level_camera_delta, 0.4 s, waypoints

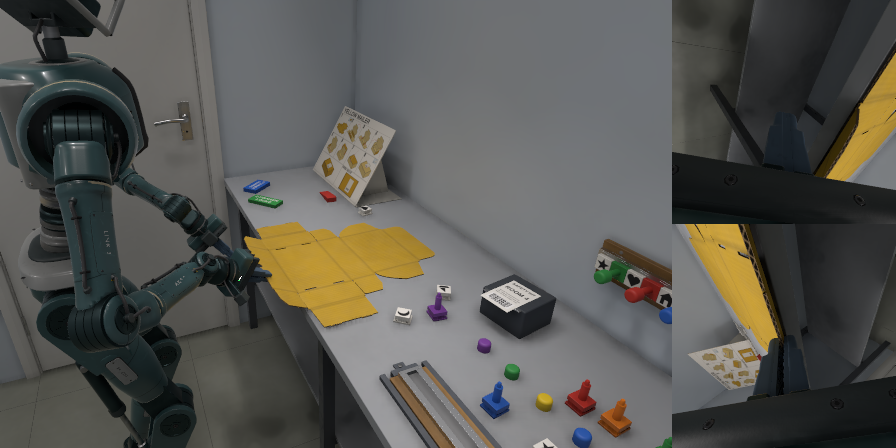R -180 658 1030, 57 50 65, -48 85 -23, 3. L -312 704 1219, 60 78 18, 69 -61 38, 0. Base. Camera 1456, 0 44 90, 100 0 0

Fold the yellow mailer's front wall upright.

R462499500497499508497 L502491509500500500501 B500500500
